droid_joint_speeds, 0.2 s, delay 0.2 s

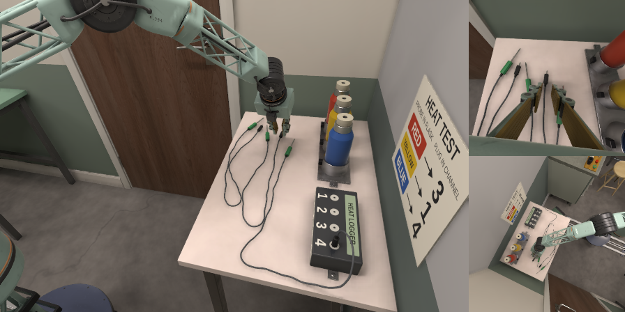R joints -39 69 61 35 34 110, 840 788 73, 6 46 -88, 99 -13 -1, 26. Torso joints 257. Camera 945 -158 731, -24 73 -64, 96 26 -7

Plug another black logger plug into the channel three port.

[-0.03, 0.08, -0.12, -0.02, 0.01, 0.04, 0.85, 0.000]
